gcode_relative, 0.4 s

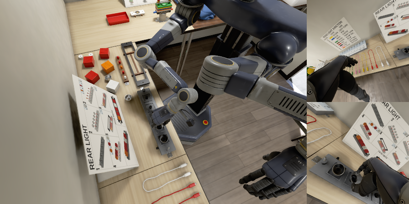R 472 91 52, 0 0 -100, 96 -29 0, 22, tips 15 22 124, 15 72 125, 6 45 63, -10 43 56, -22 42 50. L 401 439 298, 0 0 -100, -100 0 0, 96, tips 15 12 123, 21 -106 124, 4 -106 125, -13 -107 122, -28 -104 102. Base. Camera 693 272 792, -33 -36 -87, -79 61 4

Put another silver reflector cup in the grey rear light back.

T1 G91 G1 X-1.2 Y-0.6 Z-11.4 A0.0 B0.0 C0.0 S6.7
